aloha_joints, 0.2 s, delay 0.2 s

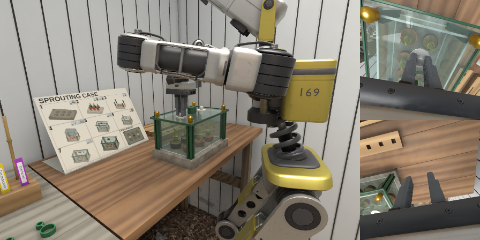R joints 103 84 -79 105 -82 113 43, 349 -432 1063, 0 -1 -100, -34 -94 0, 27. L joints 100 7 -89 104 -80 90 -12, 327 -50 988, 0 0 -100, 94 -33 0, 14. Torso joints 388. Base. Camera 86 687 1156, 31 -92 -25, -95 -31 -2
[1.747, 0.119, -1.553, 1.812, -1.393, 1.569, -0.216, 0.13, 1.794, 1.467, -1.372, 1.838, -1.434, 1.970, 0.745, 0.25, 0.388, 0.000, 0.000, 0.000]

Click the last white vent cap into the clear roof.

[1.749, 0.119, -1.550, 1.811, -1.391, 1.572, -0.216, 0.08, 1.795, 1.466, -1.370, 1.838, -1.433, 1.973, 0.745, 0.25, 0.387, 0.000, 0.000, 0.000]
